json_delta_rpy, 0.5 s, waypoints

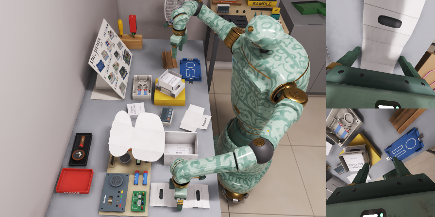R 399 -321 214, 1 0 -100, -71 -70 -1, 68. L 636 365 12, 0 0 -100, 35 93 0, 110. Base. Camera 866 814 1126, -21 -63 -75, -95 32 1

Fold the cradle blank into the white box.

{"right": {"position": {"x": 0.7, "y": 0.4, "z": -0.2}}, "left": {"position": {"x": -0.5, "y": 0.1, "z": -3.3}, "grip": 0.95}, "base": {"forward": 0.0, "left": -0.1, "turn_left": 0.0}}
